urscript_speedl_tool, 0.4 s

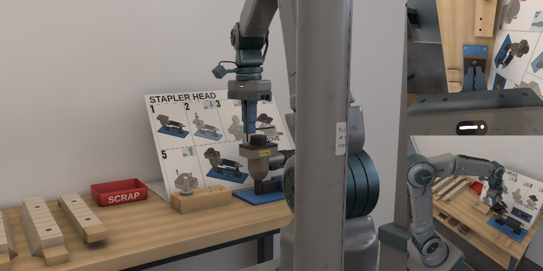R 110 172 1042, 1 100 -1, -60 1 80, 3. Camera 355, 0 18 98, 100 3 0

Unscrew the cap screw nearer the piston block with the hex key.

speedl(in_tool([0.006, 0.017, 0.000, 0.00, 0.00, -2.18]), a=5)
rq_move(255)
